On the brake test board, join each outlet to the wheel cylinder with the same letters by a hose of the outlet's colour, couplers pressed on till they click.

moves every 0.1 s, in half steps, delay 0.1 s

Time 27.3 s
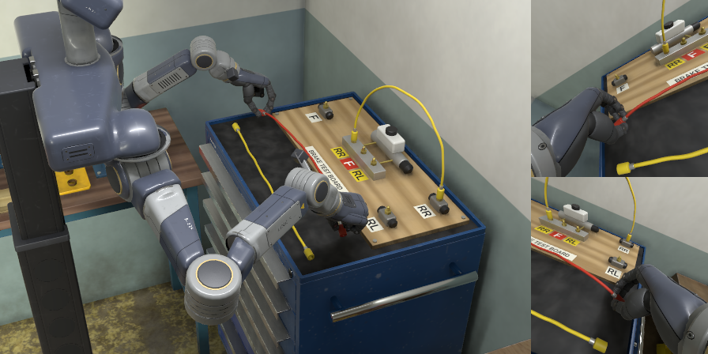C535 R541763573489592538594498533009t516537624i524560625m506561625r490543556l478542551e475727481 L498763694523597491413516452009t516464624i524441625m506439625r490457556l478458550e399762692

R517480525536504511500e500532512 L520480510484490480500
R517482530536504511500 L521480511484490480500
R516484534536504511500 L523480512484490480500
R517484540537504509500 L523482512484490480500e505506492
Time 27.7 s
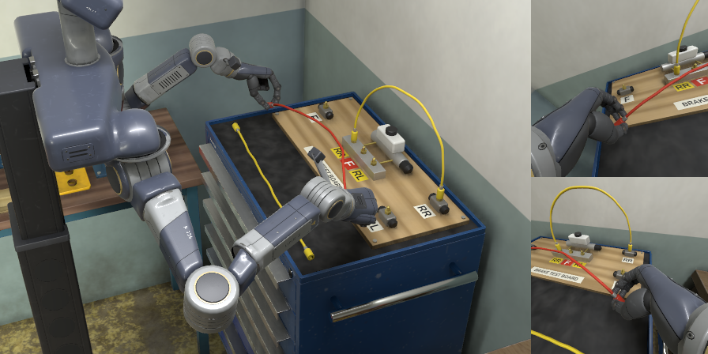C535 R545758580483577562595498530009t516537624i524560625m506561625r490543556l478542551e476735484 L504758696537591481420521444009t516464624i524441625m506439625r490457556l478458550e400764689

R516486541537506509500 L525484513486488481500e504506491
R514488545535506508500 L525486513486488481500e508508488
R515490547535508508500 L526486512484490480500
R514490552536512507500 L527488513484490480500
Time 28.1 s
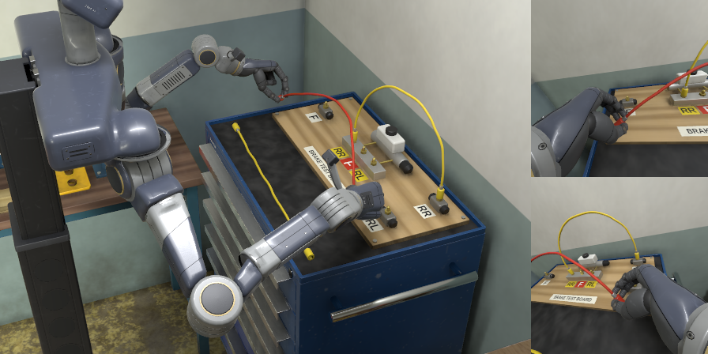C535 R549755590481556581597497525009t516537624i524560625m506561625r490543556l478542551e476746491 L510755699552582475428525435009t516464624i524441625m506439625r490457556l478458550e402766687

R513492554534516506500 L529490514485490479500
R513494558531520503500e504532534 L527490513485488479500
R510494559527524503500e508524531 L526492512486488481500
R506494554522524500500e504532538 L524494511487490482500
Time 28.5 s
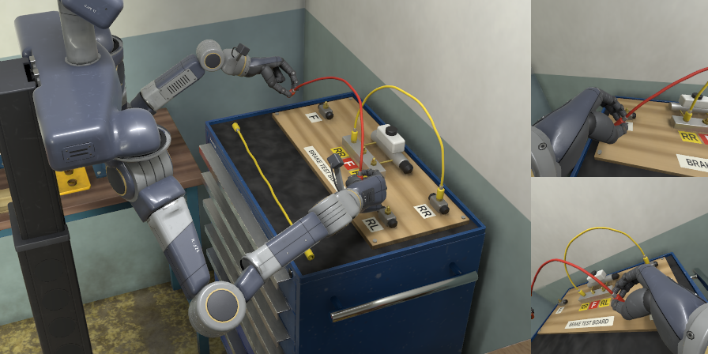C535 R553752603491533594599496511009t516537624i524560625m506561625r490543556l478542551e477754499 L518752701565570470438527426009t516464624i524441625m506439625r490457556l478458550e404769683

R503492552517524496500e487562565 L521496511486492484500
R503492552514526497500e463590605 L520496510488492485500
R504494553509530497500e447596635 L522498510488492485500
R506500554507532497500e447574637 L522500510487492482500
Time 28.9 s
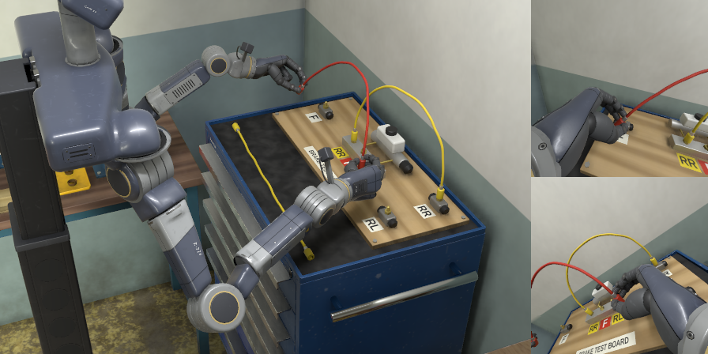C535 R555750615509521597600494492009t516537624i524560625m506561625r490543556l478542551e470770519 L524751704575559469446526420009t516464624i524441625m506439625r490457556l478458550e406770681

R504506553504532498500e458546618 L521502509487490482500
R504506550501532498500 L520502506486490484500
R503504547502532497500 L520502506488492485500
R502504549500532496500 L520502506489492484500
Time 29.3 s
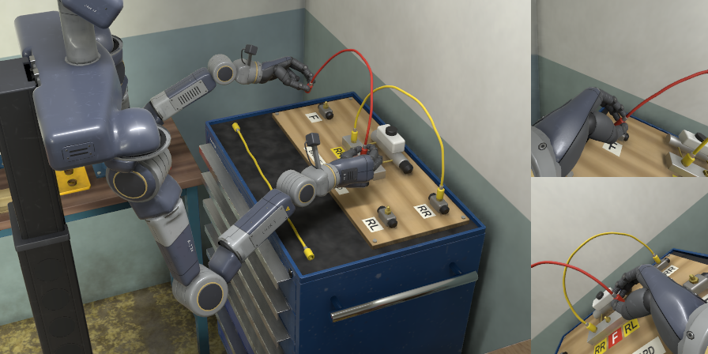C535 R557751627531519593595493469009t516537624i524560625m506561625r490543556l478542551e463777541 L529751706583546468455523414009t516464624i524441625m506439625r490457556l478458550e409772677

R500504552500534496500 L520504506487490482500
R501502553500536496500 L519508507485488483500
R500502555499538494500 L519510507486490481500
R500502555500538493500 L518512505484490480500
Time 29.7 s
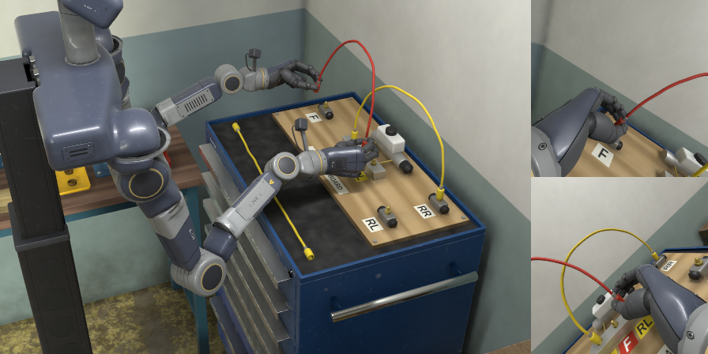C535 R559753638554518582584491446009t516537624i524560625m506561625r490543556l478542551e465776555 L534752708590531471464519409009t516464624i524441625m506439625r490457556l478458550e411774673

R499506549502536494500 L517514504486490481500
R498512544500530496500 L513518501488490485500
R497516538499524497500 L511520502490492489500
R498518525499514497500 L507520500495496492500
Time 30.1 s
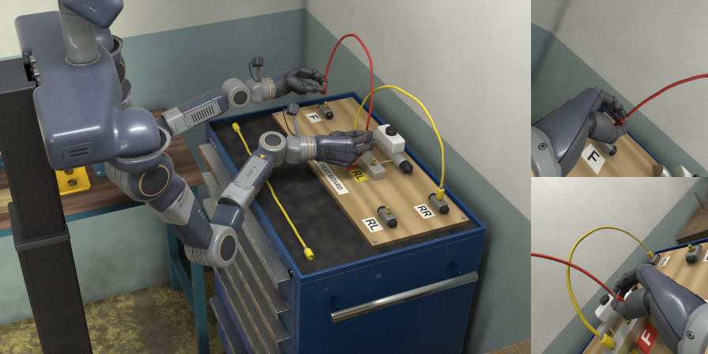C535 R560756649574515566567487427009t516537624i524560625m506561625r490543556l478542551e471769569 L538756709595517475473514405009t516464624i524441625m506439625r490457556l478458550e414776667

R498516511 L504516498
R499510502 L499508497500500500500
hold
hold
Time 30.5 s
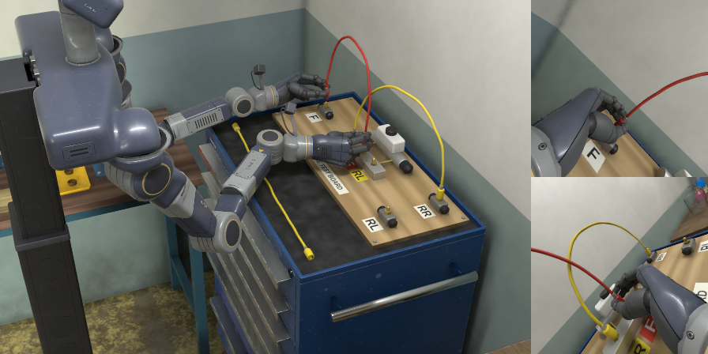C535 R560759652577515563564487425009t516537624i524560625m506561625r490543556l478542551e471768571 L539759710596515476474513404009t516464624i524441625m506439625r490457556l478458550e414776666

hold
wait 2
R499498494 L500498496
hold
hold
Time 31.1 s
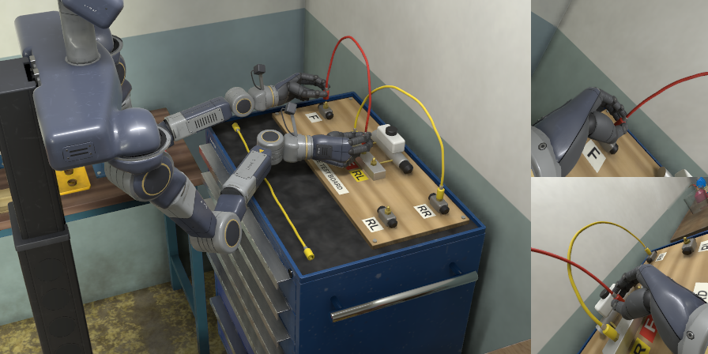C535 R560759651576515563564487425009t516537624i524560625m506561625r490543556l478542551e471768571 L539759709596515476474513404009t516464624i524441625m506439625r490457556l478458550e414776666

R499498497 L498498496
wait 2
R497502498498500499500t502524490i498489496m500487494 L500502496t501484495i498507498m499509497
R496508500496500495500t502526489i498488496m500486494 L500508493501500498500t501483493i498508497m499509496
R496514500 L500512493
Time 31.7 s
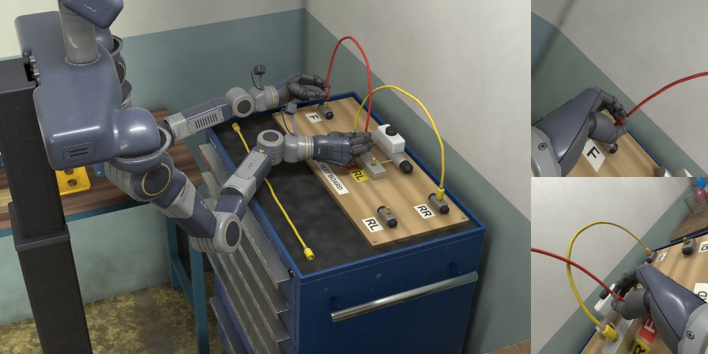C535 R560759651577515563564485425008t516537624i524560625m506561625r490543556l478542551e471768571 L540759709596514476474513404009t516464624i523441625m506440625r490457556l478458550e414776666

R497516498499500497500t503526488 L500514496t501482493m500509496
R498516499 L499518497
R498520499 L498522496
R498526499495500504500 L500528496501500503500t501481493i499509497m500510496
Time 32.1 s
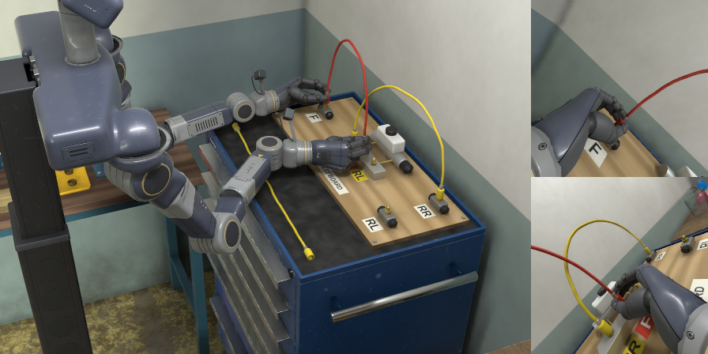C535 R559762652577513563564483425008t517538624i524560625m507561626r490543556l478542551e471769571 L540762709596514476474514404009t516464623i523441625m506440625r490457556l478458550e414776666

R500532500489500510500 L503534495503500507500t501479492i499511497m499512495
R502536501488498511500t501525489i497487495m498484493 L503538495505502510500t500477490i498512496m499513494
R501532503489498510500 L503534495504502512500t500476489i498514495m499514493
R501534503491500511500 L505534496
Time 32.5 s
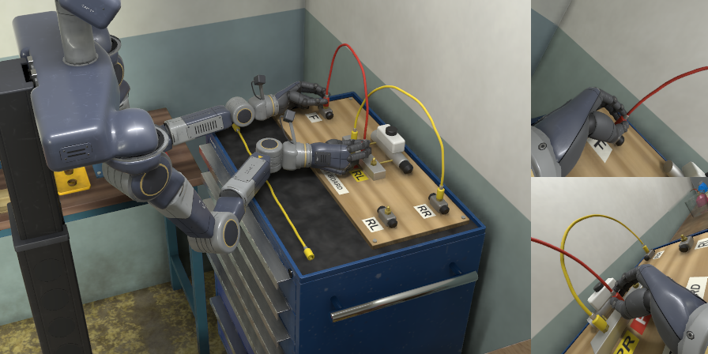C535 R559765652576519562565481426008t520540623i525562626m507562626r490543556l478542551e471768571 L539765708596516476474517405008t520462623i524439626m506439626r490457556l478458550e413776666

L505534496498500511500
R503524499501500503500 L505522496497500505500
R503508499506500494500 L504506498496500495500
R501500498506500494500 L504500498495502492500
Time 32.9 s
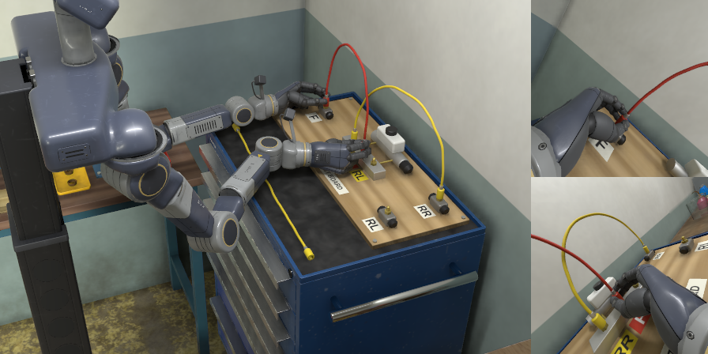C535 R559765652576519562565480426008t520540623i525563626m507563627r490543556l478542551e471768571 L539765708596516477474517405007t521461623i526439625m506439626r490457556l478458550e414777665

R501500498504500498500 L504500498
hold
hold
hold
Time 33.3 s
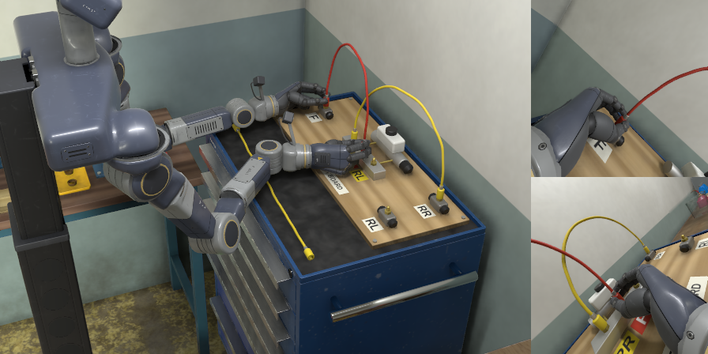C535 R559765652577516562564480426008t519540623i524562626m507562627r490543556l478542551e471769571 L539765708596513476474517405007t520462623i525440625m506440625r490457556l478458550e413776666

hold
Rt500517493i499490497m499488495 L500500496t498477490m499514494l500500501
R499500497t500505498i500497499m500496499 L499498497t497485494i497509497m500509496r500501502
Rt500499500i500501500m500501500 Lt496499499i499501499m500501499r500502507l501502505
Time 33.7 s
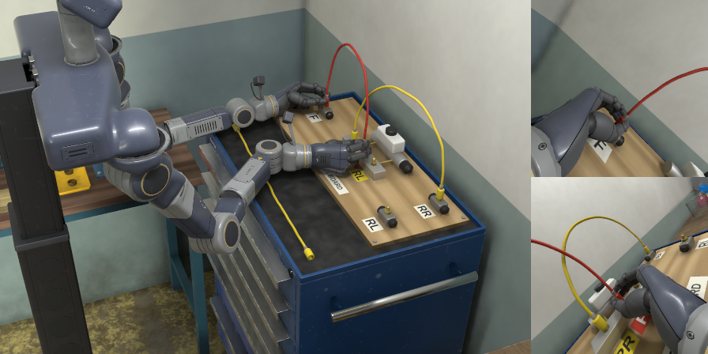C535 R559765652577516562564481426008t519539623i524562626m506562627r490543556l478542551e471769571 L539765708596514476474516405008t519462623i525440625m506439625r490457556l478458551e413776666

R496498495t500498500i499502500m500502500 L497498498t496508501i499496500m501496500l501502505
R487496487t500497500i499503500m500503500 L484498499t496509501i500495500m500496500r500501504
R477494476500498500500t500496500i499504500m500504500 L470494502502500501500t496509501m500496500r500500502
R467490460502488501500m500503500 L455486504506502506500t499504501i500498500m500498500r500500502l500500502
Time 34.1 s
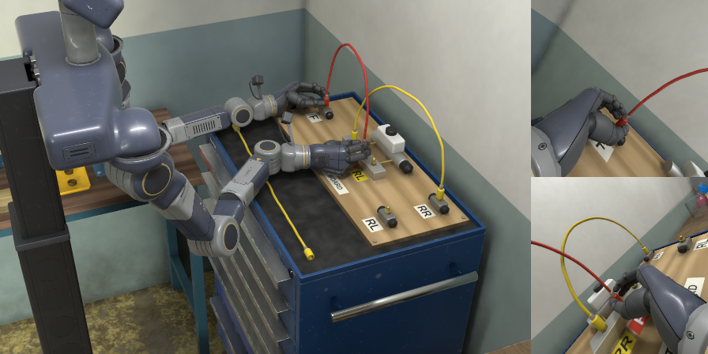C535 R557764649576517562565481426015t519536624i523566626m507566627r490543556l478542551e469771568 L537765709596514476474516405021t515471624i524435625m506435625r490459562l479460556e410777667

R464488448502478504500t498495500i501500500m500501499r500499502l501498502 L447482504510506511500t500501500i499500500m500499500
R470488447501470506500t497496501i501498500m500498499r500498506l500499503 L452484500512508515500i500501500m500501500r500500502
R476490452501466506500t497496501m500498499r500499504l501498506 L462488497514510519500t500499500i500501500l500500501e455478547
R481492455503466507500r500499503 L467488496516512520500e458472551
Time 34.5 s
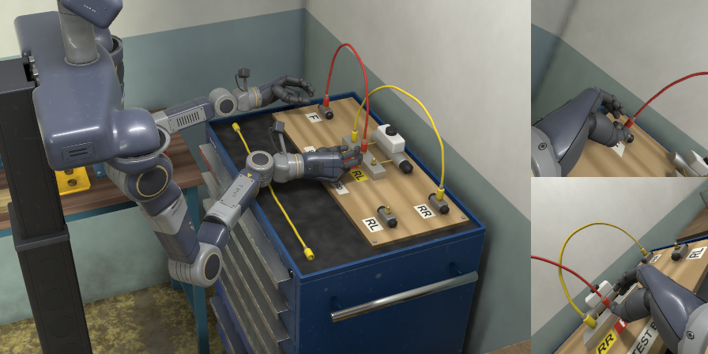C535 R549762640561519577579484441021t517530624i524566626m507566626r490541561l478540555e458778552 L526762709592527473467521408022t515472624i524435625m506435625r490459565l478460558e399774673

R481494455503466507500t498499500r500500502l500500503 L468490498514510519500r500501501e462472544
R482494458502468504500t499499500i500499500l500500502 L469490497514510516500l500501501e467476536
R484492459501470503500r500500502l500500502 L471490493512508515500e472478532
R487492461500474504500r500500502e481504471 L474492493510508514500e476478530
